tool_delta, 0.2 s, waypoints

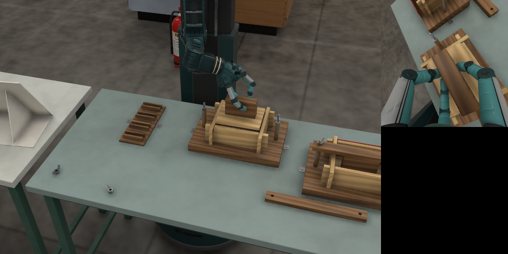R 168 966 1299, 52 82 -24, -85 48 -22, 25, tips 0 -13 146, 31 18 153, -12 7 147. Base. Camera 1133, -2 64 77, 100 3 0

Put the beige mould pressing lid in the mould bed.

R494508513500500500486t500509495i462478478m517490488 B500500500
